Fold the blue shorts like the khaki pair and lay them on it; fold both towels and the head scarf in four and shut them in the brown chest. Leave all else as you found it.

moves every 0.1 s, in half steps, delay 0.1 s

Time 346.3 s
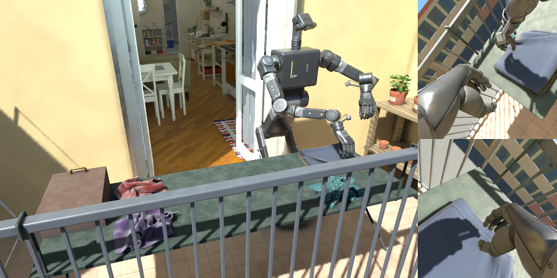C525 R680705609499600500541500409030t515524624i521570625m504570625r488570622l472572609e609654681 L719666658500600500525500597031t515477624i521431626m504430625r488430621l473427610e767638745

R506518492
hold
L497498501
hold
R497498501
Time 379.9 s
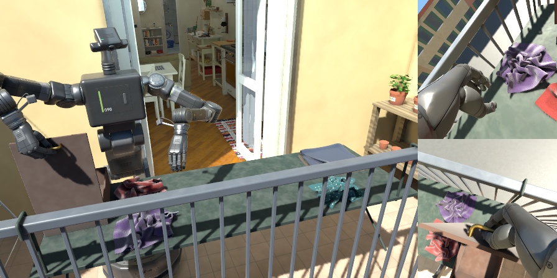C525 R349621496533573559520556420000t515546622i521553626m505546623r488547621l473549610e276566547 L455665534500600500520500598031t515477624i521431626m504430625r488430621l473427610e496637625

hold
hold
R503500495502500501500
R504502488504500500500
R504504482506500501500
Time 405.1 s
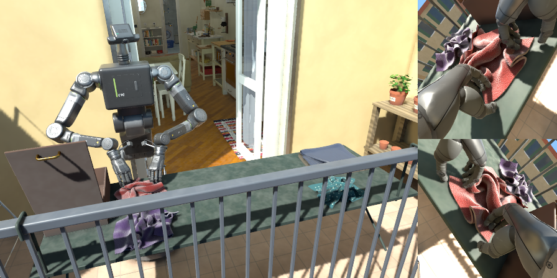C525 R380719590500600499563499422036t515521624i521572625m504572625r488573621l472574609e288658625 L418719594500600500528500596035t514478624i520428626m504428625r488427621l473426610e476664677

hold
Rm500500501
Ri500500501
Li500499500m500499501
Rt500502500m500498500r500499500l500498500 Lt501498500i500502500m500501501r500501500
Rt500505500i500495500m500495500r500496500l500495500 Lt501495500i500505500m500504500r500504500l500504500
Ri500494500m500495500l500495500 Lm500505500
Rt500505500i500494500m500495500r500496500l500495500 Lt500495500i500506500m500505500r500504500
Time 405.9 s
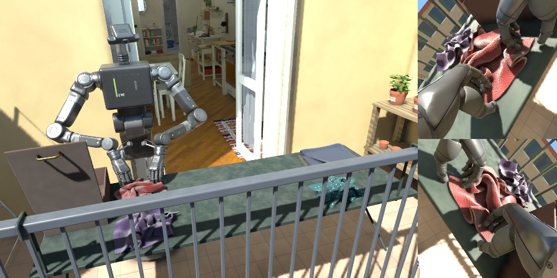C525 R380719590500600499563499422028t515525624i521568626m504568625r488570621l472570609e288658625 L417719594499600499527501596028t515475624i521431626m504431625r488430621l473428610e476665677

Rt500504500i500494500m500495500r500496500l500495500 Lt500496500i500506500m500505500r500504500l500505500
Rt500504500i500494500m500495500r500496500l500495500 Lt500496500i500506500m500505500r500504500
Rt500504500i500494500m500495500r500496500l500495500 L502504501t500496500i500506500m500505500r500504500l500505500
Rt499504500i500494500m500495500r500496500l500495500 L502506501t500496500i500506500m500505500r500504500l500506500
Rt499504500i500493500m500495500r500496500l500495500 Lt500496500i500506500m500505500r500504500l500506500
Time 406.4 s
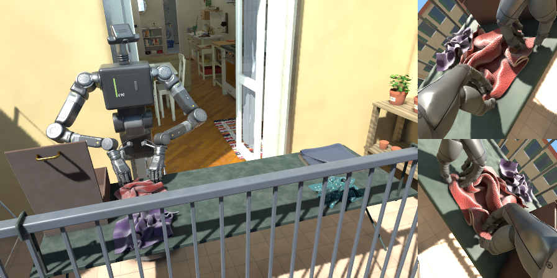C525 R380719590500600499563499422015t515531624i521560626m504561625r488564621l472563609e288658625 L417719593499600499527501596015t515469624i521439626m504439625r488436621l472435610e475665677

R500502500t500504500i500493499m500495500r500496500l500495500 Lt500496500i500506500m500505500r500504500l500506500
R500504500t500505500i500493499m500495500r500496500l501495500 L503504504t499496500i500506500m500504500r500504500l500506500
Rt500505500i500493499m500495500r500496500l501495500 Lt499495500i500506500m500504500r500504500l500506500
Rt500506500m500495500r500496500l500495500 L503506504t500495500i500507499m500504500r500504500l500506499
Rt500507499i500495499m500495500r500496500l500495500 Lt500494499i500507498m500504500r500504500l500506499
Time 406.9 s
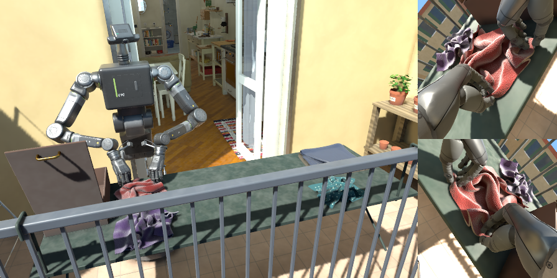C525 R381719589500600499563499422001t515536625i521551626m504554625r488558621l473555609e288658625 L417719593499600499527501596003t515465625i521447626m504446625r488442621l472445610e475665677

R499504502t500506500i500496499m500495500r500496500l500495500 Lt500493499i500503499m500505500r500504500l500506500
Rt500506500m500495500r500496500l500495500 Lt500497499m500505500r500504500
Rt500507499m500495499r500496500 Lm500505500r500504500l501503500
Rt500509499m500496499r500496500 L501506503t500493498i499504499m500501499r500507500
Rt500507498m500498499r500494500 Lt501483495i499508497m500503498
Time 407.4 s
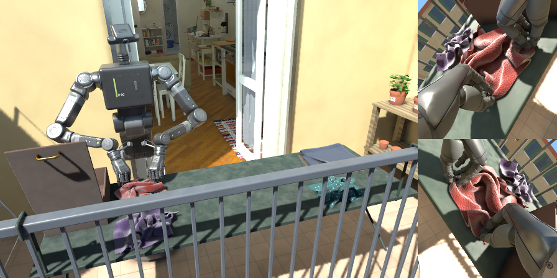C525 R381719590500600499563499422000t515539626i521550625m504549626r488552621l472549609e288658625 L417719594499600499527501596002t515466625i521448626m504450626r488449621l473451609e475665677

Rt501516494i499492497m501496498 L501504503t502475491i498512495m501504497
Rt502526490i498486494m501492496 Lt503472489i498514494m501506497r500502500
Rt503529488i498485493m501491496 L502506501
hold
hold
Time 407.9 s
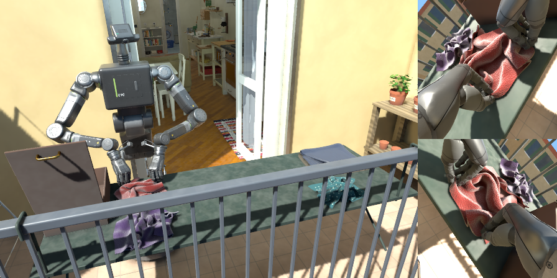C525 R380719590500600499563499422000t514544625i521551626m504547625r488547621l472549609e288658625 L417719594499600499527501596000t514463625i518448626m504448625r488453622l473451609e475665677

hold
Rt503524490 L504504500
R500504500
hold
hold
L504506502
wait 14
R500498500 L504498500
R500490500 L506490501
R500478500 L508478502
